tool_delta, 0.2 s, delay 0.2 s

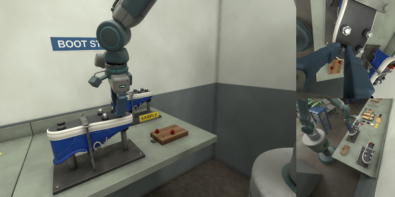R -116 164 504, -13 95 30, -40 -32 86, 15. Camera 353, -2 25 97, 100 7 0

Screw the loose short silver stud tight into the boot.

R498499500500486541515
